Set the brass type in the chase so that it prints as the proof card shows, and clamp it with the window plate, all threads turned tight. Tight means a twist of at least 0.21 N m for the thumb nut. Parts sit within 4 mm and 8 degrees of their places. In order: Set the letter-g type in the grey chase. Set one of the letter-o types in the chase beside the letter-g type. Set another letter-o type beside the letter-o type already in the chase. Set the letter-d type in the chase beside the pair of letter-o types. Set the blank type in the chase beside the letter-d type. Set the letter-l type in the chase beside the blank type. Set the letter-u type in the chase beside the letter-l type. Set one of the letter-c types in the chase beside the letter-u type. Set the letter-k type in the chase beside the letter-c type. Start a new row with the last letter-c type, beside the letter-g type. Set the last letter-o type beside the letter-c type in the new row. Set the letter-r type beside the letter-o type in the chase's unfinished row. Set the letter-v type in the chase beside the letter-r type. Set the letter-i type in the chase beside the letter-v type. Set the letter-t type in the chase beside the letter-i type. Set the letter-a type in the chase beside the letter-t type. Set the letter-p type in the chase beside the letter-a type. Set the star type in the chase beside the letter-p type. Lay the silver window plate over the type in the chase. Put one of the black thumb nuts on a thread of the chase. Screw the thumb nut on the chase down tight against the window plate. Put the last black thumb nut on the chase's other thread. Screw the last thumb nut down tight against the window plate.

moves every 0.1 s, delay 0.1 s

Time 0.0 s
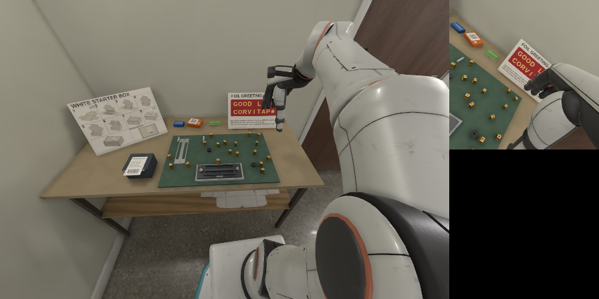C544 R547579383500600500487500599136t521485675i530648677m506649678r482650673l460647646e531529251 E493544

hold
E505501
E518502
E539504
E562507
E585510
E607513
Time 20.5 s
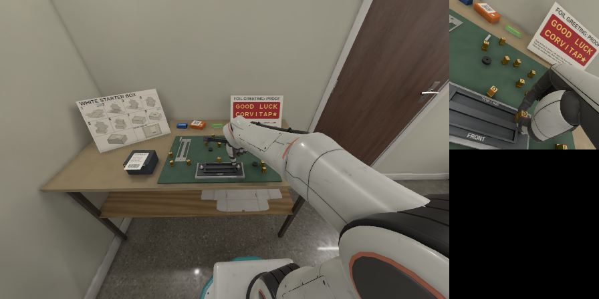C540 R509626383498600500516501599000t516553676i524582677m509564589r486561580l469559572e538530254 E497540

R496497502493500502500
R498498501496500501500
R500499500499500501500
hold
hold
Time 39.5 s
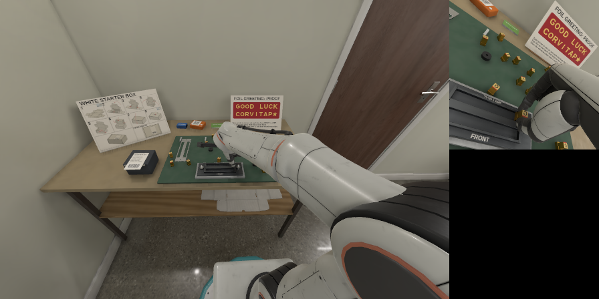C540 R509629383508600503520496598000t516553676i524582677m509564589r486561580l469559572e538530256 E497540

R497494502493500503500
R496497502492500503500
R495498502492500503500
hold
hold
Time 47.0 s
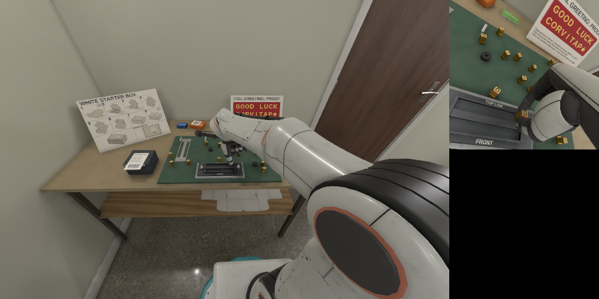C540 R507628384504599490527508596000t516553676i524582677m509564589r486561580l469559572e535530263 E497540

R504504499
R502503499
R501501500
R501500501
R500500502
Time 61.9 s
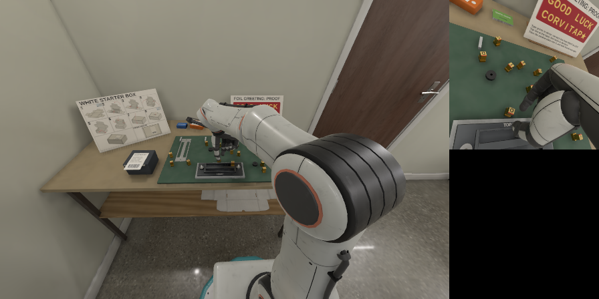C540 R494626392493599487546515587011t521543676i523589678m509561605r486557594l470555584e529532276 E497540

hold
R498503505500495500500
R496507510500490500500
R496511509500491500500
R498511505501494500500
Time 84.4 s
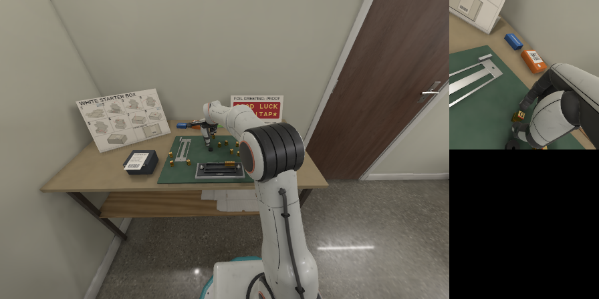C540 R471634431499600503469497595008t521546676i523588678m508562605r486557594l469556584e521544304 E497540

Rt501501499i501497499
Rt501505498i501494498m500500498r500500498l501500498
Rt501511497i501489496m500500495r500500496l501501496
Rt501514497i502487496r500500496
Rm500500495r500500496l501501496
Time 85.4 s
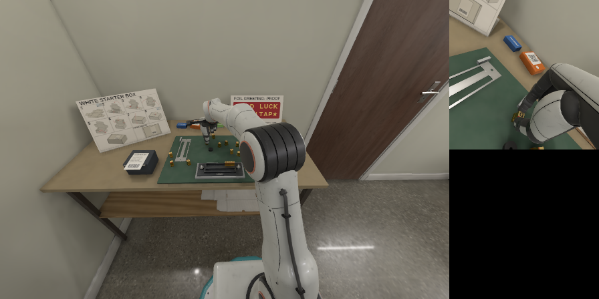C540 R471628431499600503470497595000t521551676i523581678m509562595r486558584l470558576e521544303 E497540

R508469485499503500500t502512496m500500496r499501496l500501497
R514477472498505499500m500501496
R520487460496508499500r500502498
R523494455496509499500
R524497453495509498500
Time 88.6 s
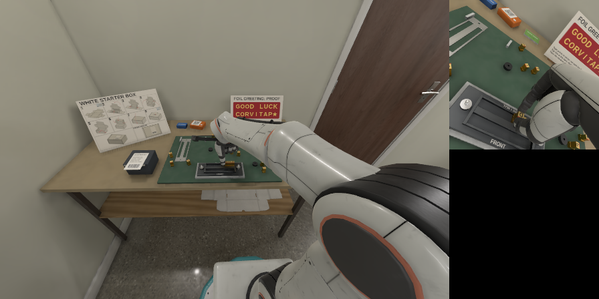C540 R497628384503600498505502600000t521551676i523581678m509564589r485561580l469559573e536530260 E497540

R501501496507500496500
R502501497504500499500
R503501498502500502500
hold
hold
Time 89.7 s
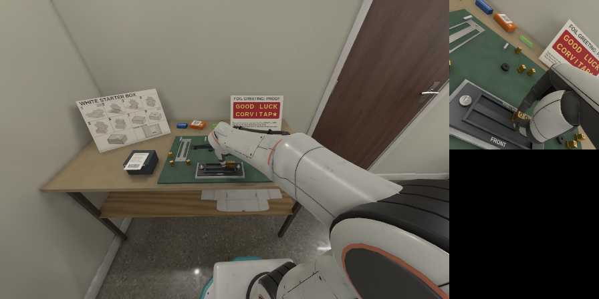C540 R498629383504600505505494600003t521549676i524582678m509564589r485561580l469559573e538530257 E497540

Rt500497500i499503500
Rt500495500i499505500m500497504r500497504l501498503
Rt500497500i498505500m500499505r501496505l501496505
Rt500498500i499504500m500498511r500498509l501498508
Rm499501507r500499506l500499505
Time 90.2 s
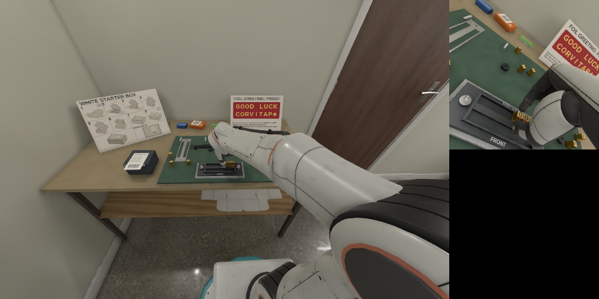C540 R498629383505600505505494600010t521544676i522589678m510562595r486557585l470556578e538530257 E497540

Rt500494500i499505500m499500504l500500503
R500498500m500500503r500500503l500500502
R500492500m500500503r500500503l501500502
R500485499m500500503r500500503l501500502
R493482499500499501500m500500503r500500503l501500502
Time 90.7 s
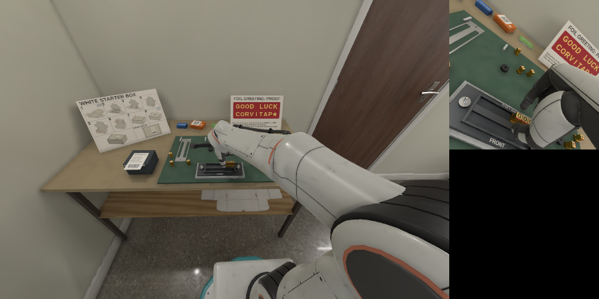C540 R498625383505600505505494600018t521539676i521594678m509562602r486557592l470556582e538530256 E497540

R481486500500497501500l500500502
R469491502499495500500m500500503
R458495502499494500500
R451498502499493501500
R450499502499493502500
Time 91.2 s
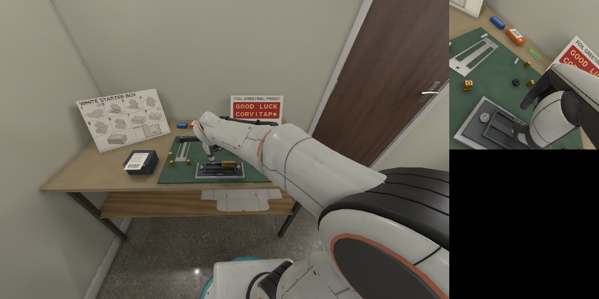C540 R479621384504600505496495600018t521539676i521594678m509562605r486557594l469556584e535530262 E497540

R450499503499493502500
R450499502500492502500
R449499502500492502500
R450499502500493502500
R451501503500493502500
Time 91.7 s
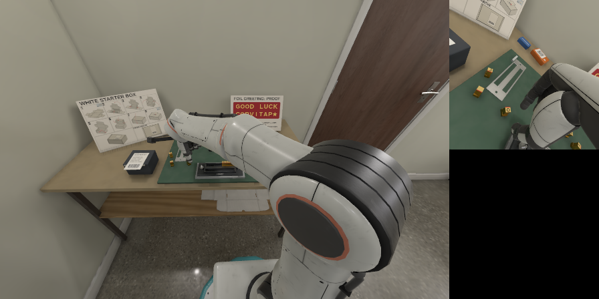C540 R450621385502600504482497598018t521539676i521594678m509562605r486557594l469556584e525532273 E497540

R453504502499493503500
R462507502499494503500
R477511501
R490510501501498502500
R497504500
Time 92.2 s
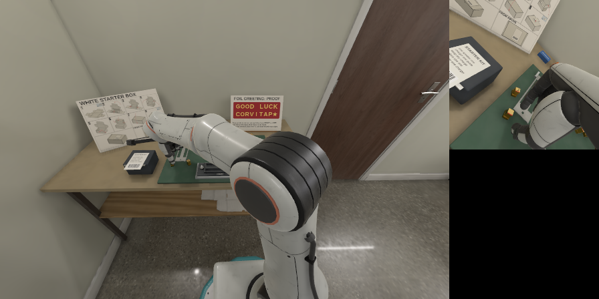C540 R433626386500600502474498597018t521539676i521594678m509562605r486557594l469556584e517535280 E497540

hold
hold
R498503502500501500500
R494507505500502500500
R493511504
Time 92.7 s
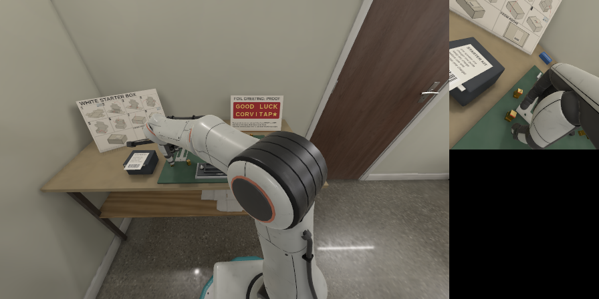C540 R431628387500600503475497597018t521539676i521594678m509562605r486557594l469556584e515536282 E497540

R496512502
R499512501
R501510500
R501505499
hold
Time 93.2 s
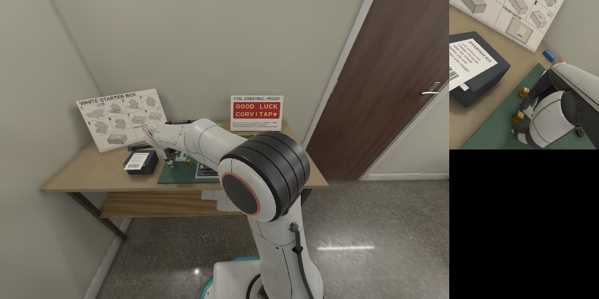C540 R430634388500600503475497597018t521539676i521594678m509562605r486557594l469556584e513537284 E497540

hold
Rt500501501i500497500
Rt500507501i501491500
Rt500511500i501488500
Rt500513500i501489500
Rt500504499i500496499m500500499l501500500
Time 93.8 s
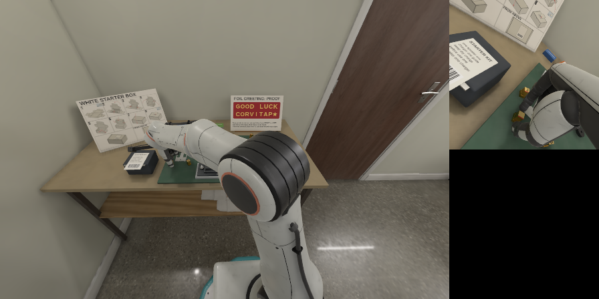C540 R430634388500600503475497597005t521547677i522584678m509562606r486557594l469556584e513537284 E497540

Rt501508497i501491497m500500496r500500497l501500497
Rt501513495i502487495m500499495r500500496
Rt501514496i502487496m500500495r500500496l501501496
Rm500500495r500500496l501501496
R501497500m500500496r500500496
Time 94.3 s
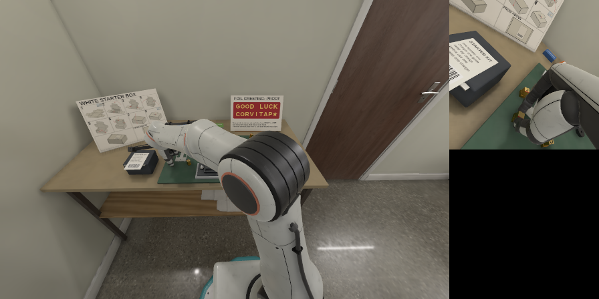C540 R430634388500600503475497597000t521551676i523581678m509562600r486557590l470556581e513537284 E497540

R501494500m500500496r500501496l500501497
R501485499m500500496r500501496l500501497
R502476499500501500500
R507470498t502513496m500500496r500501496l500501497
R515470498499502500500m500500496r500501496l500501497
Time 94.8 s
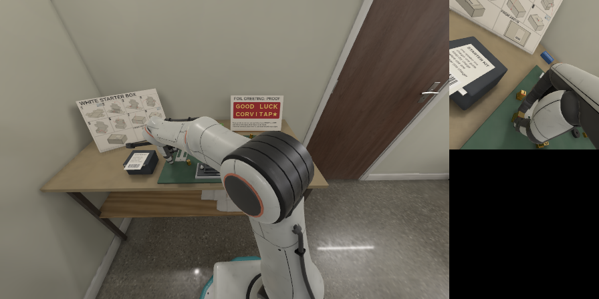C540 R430627388499600503476497597000t521551676i523581678m509562594r486558584l470558576e515536282 E497540

R529476498498504500500
R541485497497505499500m500501497r499502498l500501498
R548493496496506499500
R550497496496506499500
R552500496496506499500
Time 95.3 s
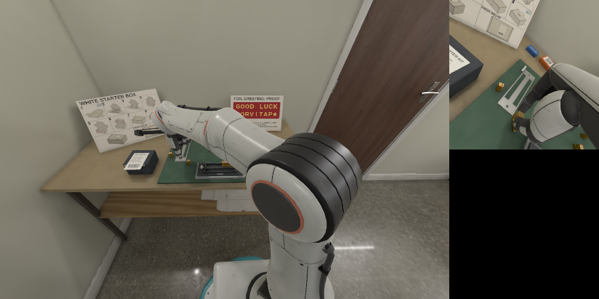C540 R449618386500600499484501599000t521551676i523581678m510564590r486560580l469560572e525532274 E497540

R551500496496507499500
R551500496497507498500
R551500496497507498500
R551501496496507499500
R548502497496506499500
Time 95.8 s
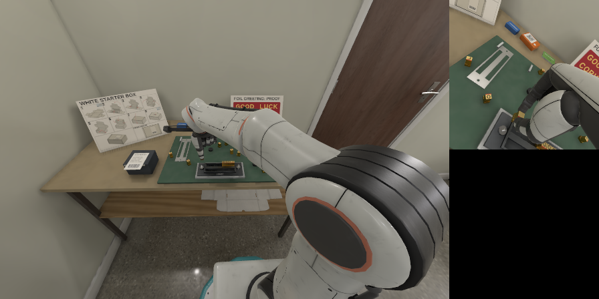C540 R477618384500600493497507600000t521551676i523581678m510564589r486560580l469560572e533531266 E497540

R537506498497504498500
R525510498498503498500
R513514499
R505515499
R501510500
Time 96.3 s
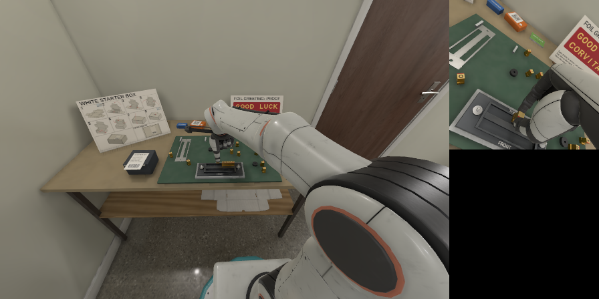C540 R491623383500599489503511599000t521551676i523581678m510564589r486560580l469560572e535530264 E497540

hold
hold
hold
R504501499502500501500
R506503498503499501500
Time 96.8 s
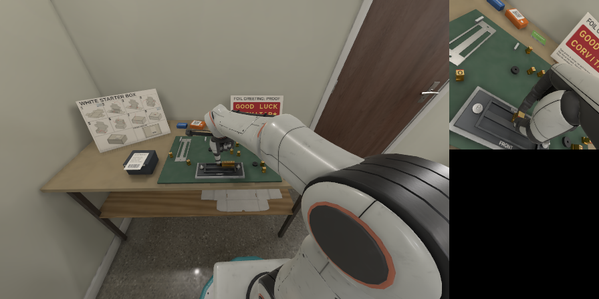C540 R492625383500599490503510599000t521551676i523581678m510564589r486560580l469560572e535530264 E497540

R505503499502499501500
R503503500
R502502500
R501502500
R500500501
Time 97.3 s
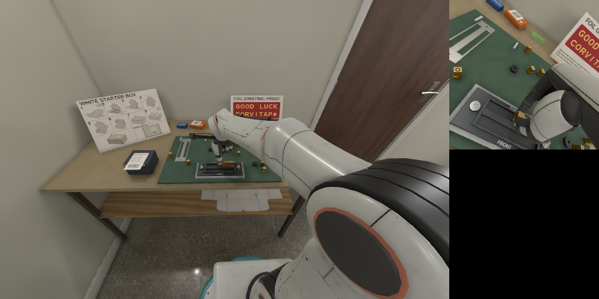C540 R493627384499600491502509600000t521551676i523581678m510564589r486560580l469560572e535530263 E497540

R500500502
hold
R501501500502500500500
R501501497505500498500
R501502495508500496500
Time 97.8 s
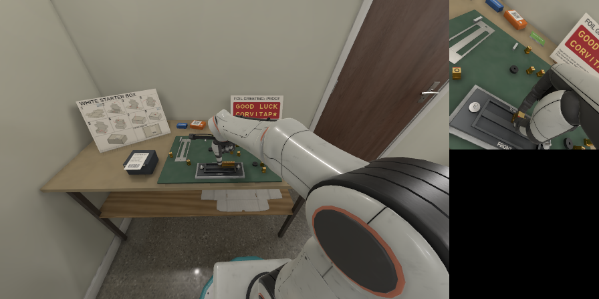C540 R493628384501600494502506600000t521551676i523581678m510564589r486560580l469560572e535530262 E497540

R501501495508500495500
R502501496507500496500
R502501497504500499500
R502501498502500502500
R502501500
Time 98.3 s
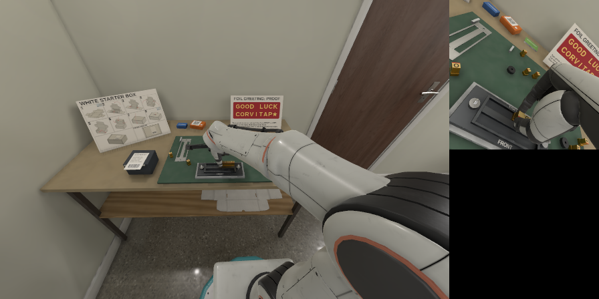C540 R494629383504600505502495600000t521551676i523581678m510564589r486560580l469560572e537530258 E497540

hold
hold
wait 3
R501500499
hold
hold
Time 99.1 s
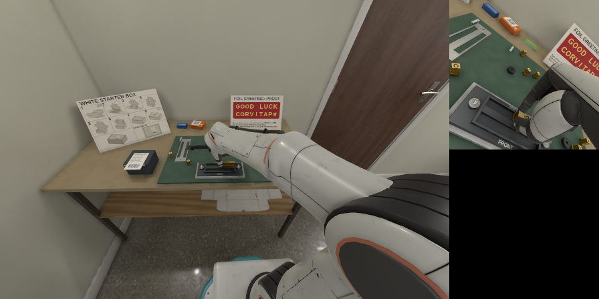C540 R494629383504600505502495600000t522551676i523581678m510564589r486560580l469560572e537530258 E497540

Rt501509498i501490497
Rt500503499i500497499
Rt500499500i500501500
Rt500499500i500501500
Rt500498500i500502500
Rt500498500i500502500
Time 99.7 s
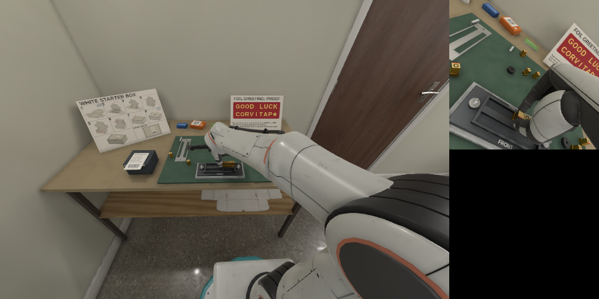C540 R494629383504600505502495600003t521549676i523583678m510564589r486560580l469560572e537530258 E497540

R501500500t500495500i499506500m500499502r500499502l500499502
Rm500501505r500498506
Rm500499506r500499505l501497507
Rm499499511r500498509l502496506
Rt500497500i499502500l501498507
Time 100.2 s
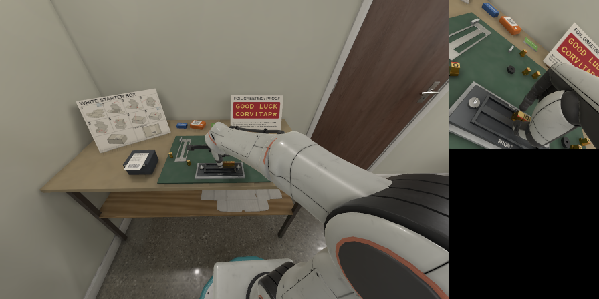C540 R494629383504600505502495600010t521544676i522589678m510562597r486558587l469556578e537530258 E497540

R501498499t500495501i499505500m499501505r500499507l501499505
R501495499m500500503r500500503l500501504
R500488500t500497500i500503500m500500503r500500502l501500502
R497481501499499500500r500500501l500500501
R485482504499496500500
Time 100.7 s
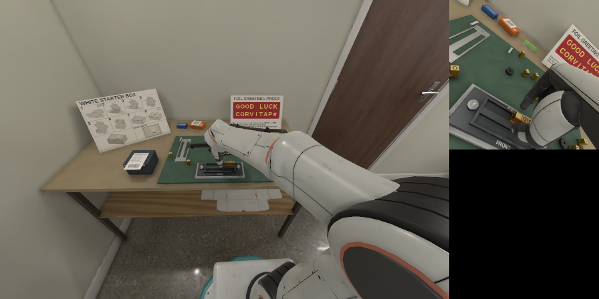C540 R494626383504600505502495600017t521539677i521594678m509562604r486557593l470556584e538530257 E497540

R472488508500493501500m500500501
R460494512500491501500
R452496515500489501500
R449498516500488501500
R449499516500488502500
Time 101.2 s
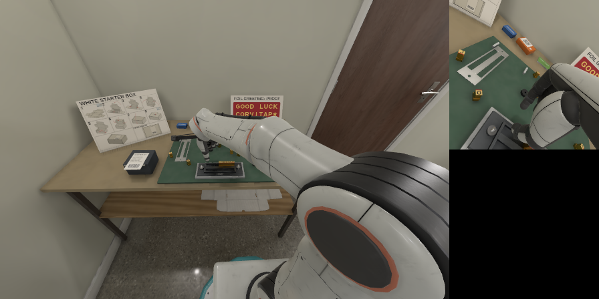C540 R471621390503600504484496599018t521539676i522594678m509562606r486557594l469555584e531531268 E497540

R448499516500488502500
R449499516500488502500
R449499516500488502500
R450499515500488503500
R450501515500489503500
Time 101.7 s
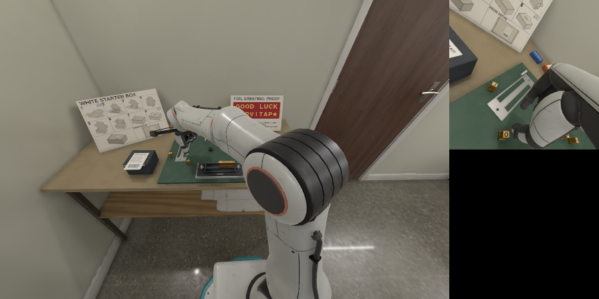C540 R442622398501600503462498593018t521539676i522594678m509562606r486557594l469555584e519536285 E497540

R454504514500490502500
R468509510500492502500
R482512506501495503500
R493508503
hold
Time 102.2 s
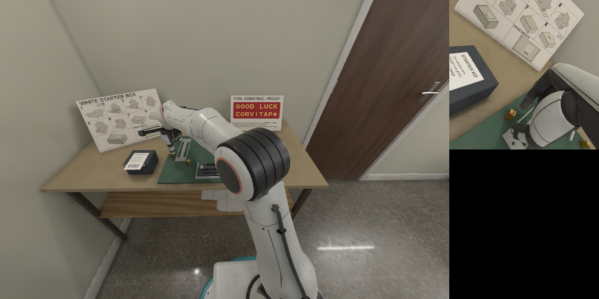C540 R427627403500600502451498587018t521539676i522594678m509562606r486557594l469555584e510542294 E497540

hold
hold
R498503501500502500500
R494507503500503500500
R494511503
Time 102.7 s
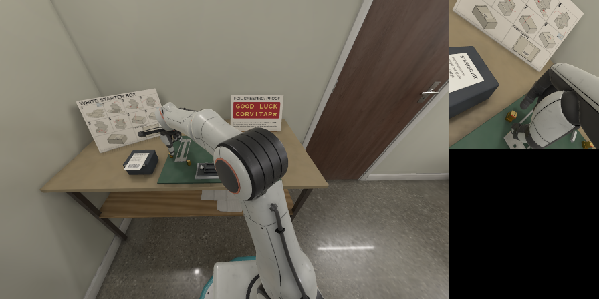C540 R425628404499600502453497588018t521539676i522594678m509562606r486557594l469555584e509543295 E497540

R497512502500501500500
R499511500
R500509499
R501505499
hold
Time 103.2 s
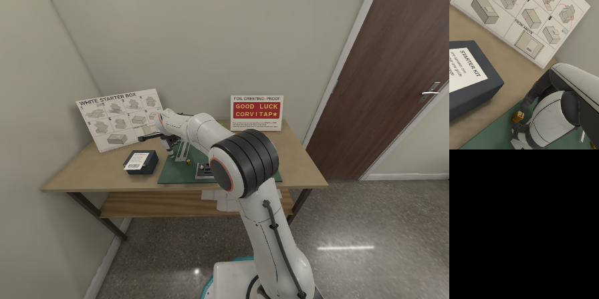C540 R424634405499600502454498589018t521539676i522594678m509562606r486557594l469555584e507544297 E497540

hold
Rt500502500i500496500
Rt500508500i500491500
Rt500511500i501487500
Rt500511500i500493499
Rt500503500i501494500
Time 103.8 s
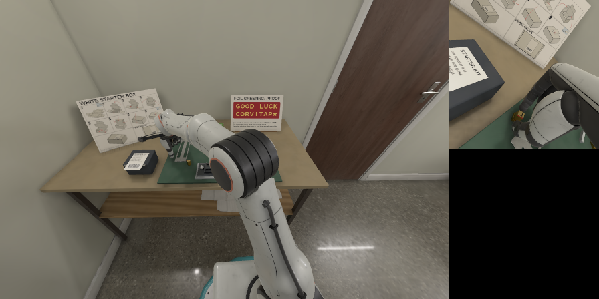C540 R424634405499600502454497589004t521548676i522584679m509562606r486557594l469555584e507544297 E497540

Rt500498500i500499500
Rt501503498i501493498m500500498r500500499
Rt501510497i502488496m500499495r500500496l501501496
Rt501514496i502486495
R501497499m500500495r500500496
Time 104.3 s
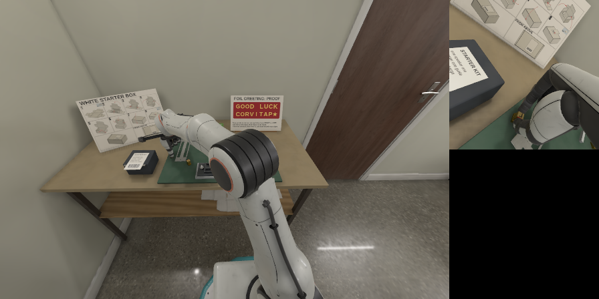C540 R424634405499600502454497589000t521549676i523580678m509562602r486557591l470556582e507544297 E497540

R501494499t501514496m500500495r500500496l501501497
R501484499r500500496l501501497
R502474499m500500496r500501496l501501497
R508468497500502500500m500500496r500501496l500501497
R517469494499504500500
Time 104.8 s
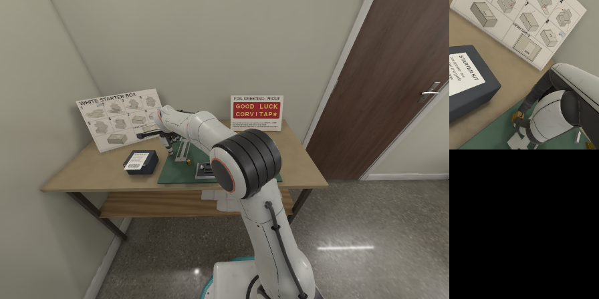C540 R424628405499600503454497589000t521550676i523580678m509562597r486557586l470557577e508543295 E497540

R531477489498507499500m500500496r500501496l500501497
R543487485497510499500
R549494483497511499500t502513496m500501496r499501497l500501497
R551498483497511498500
R552500483496512498500m500501498r499502499
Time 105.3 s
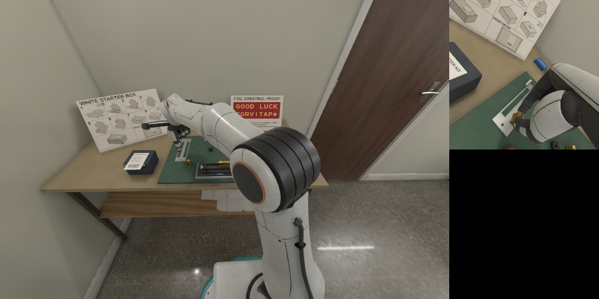C540 R445618398499600499469500595000t521550676i523580678m509563590r486559580l469559573e521535283 E497540

R551500482496512498500
R551499482496512498500
R552500482496511498500r500502499
R552501483495511498500
R549502484495511498500
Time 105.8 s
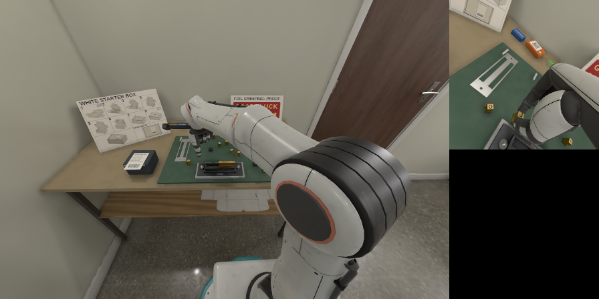C540 R472618388499600493491507599001t521550676i523580678m509564589r486561580l469559572e531531269 E497540

R538506487497509498500
R527510491498506498500
R514514496498503498500
R505515499
R501511499
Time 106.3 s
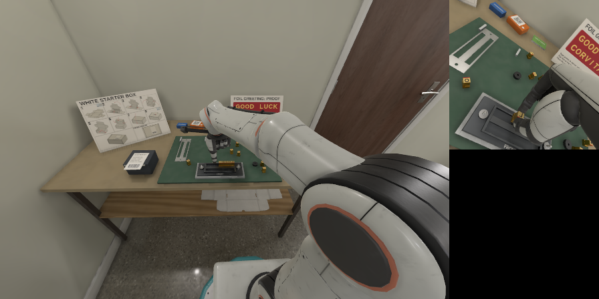C540 R487622384499599489503511599001t521550676i523580678m509564589r486561579l469559572e534531265 E497540

hold
hold
hold
hold
R505502501501500501500
R508504501501500502500
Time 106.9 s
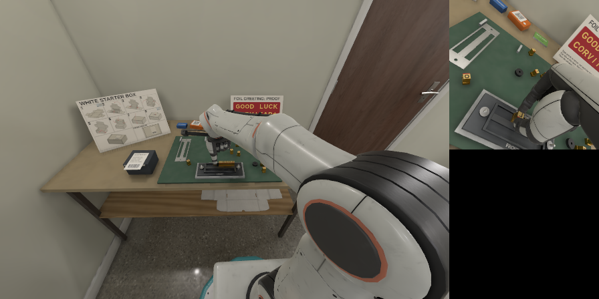C540 R487625383500599489503511599001t521550676i523580678m509564589r486561579l469559572e534531266 E497540

R507504500
R503503500
R501502500
hold
R501500501
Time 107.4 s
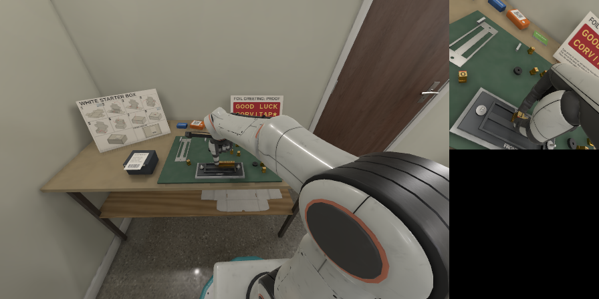C540 R489627384499599489503511599000t521550676i523580678m509564589r486561579l469559572e534531266 E497540

R501500502
R501501502
R500501500502500500500
R500501498505499498500
R501501496508499496500
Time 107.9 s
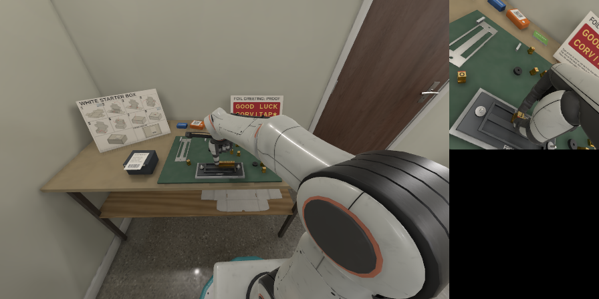C540 R489628385499599490503510599001t521550676i523580678m509564589r486561579l469559572e534531266 E497540

R501502495508500495500
R502502495507500496500
R502501497504500499500
R503500499502500502500
hold
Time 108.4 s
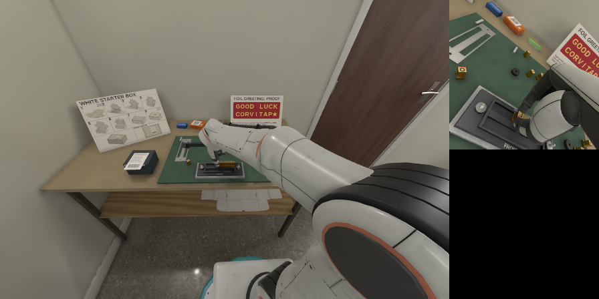C540 R490629383504600502503498600001t522550676i523580678m509564589r486561579l469559572e536530261 E497540

R502500499
hold
hold
Rt501510497i502491497
Rt500503499i500497499
Rt500499500i500501500
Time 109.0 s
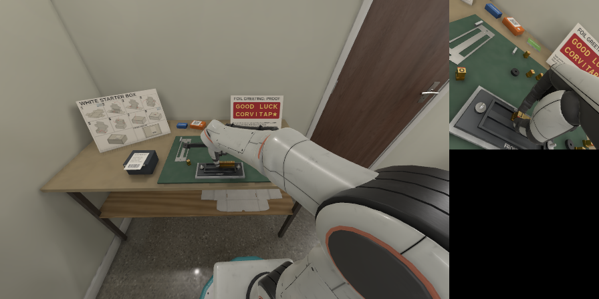C540 R490629383503600503503497600001t522550676i523580678m509564589r486561579l469559572e536530260 E497540

Rt500499500
Rt500498500i500502500
Rt500498500i500502500
Rt500495500i499507500m500499502r500499502l500499502
Rm500501505r500500505
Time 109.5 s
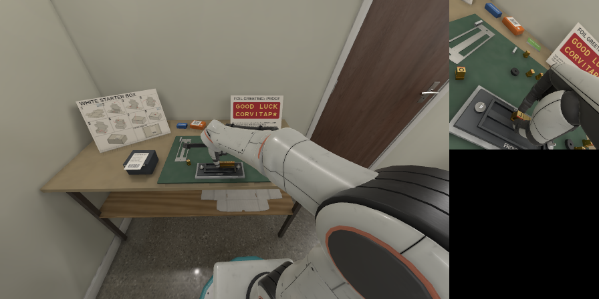C540 R490629383503600503503497600006t522546676i523584678m509564590r486561580l469559572e536530260 E497540

Rt500498500m500499506r500499506l501497507
Ri499502500m500496507r500495507l501498505
Rt500497500i499503500m499498509r500496506l501498508
R500498500t500495500i500505500m499501506r500498506
R500495500t500500501i500499500m499502507r500500505l501499505
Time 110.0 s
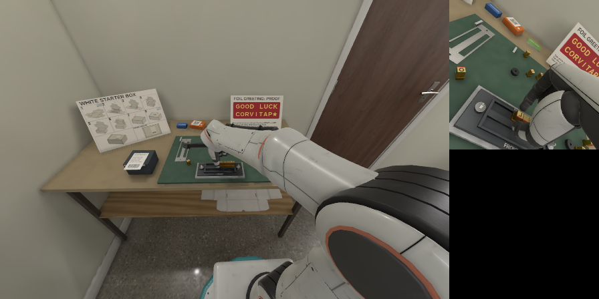C540 R490629383503600503503497600014t521541676i522592678m509561601r486557590l469556582e536530260 E497540

R501489499t500506500i500493499m500501503r500501503l501500502
R502482499500502500500t500502500i500498500m500500503r500500502l501500502
R507483499500509500500t500503499i500498499
R512488499499517500500t500499500i500501500
R518493499499527501500
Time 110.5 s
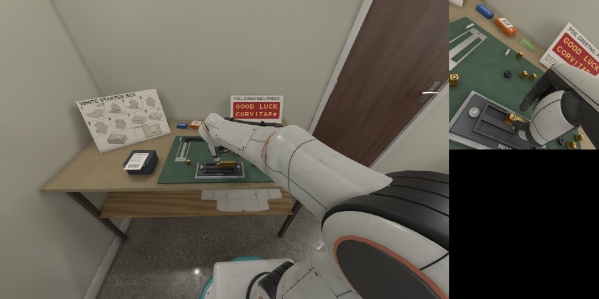C540 R493622383503600502516498599009t522545676i522588677m509562605r486557594l470555585e537530259 E497540

R522496498499534501500
R524499498498537500500
R525500498498538500500
R526501498498538500500m499500500
R526501498499538500500
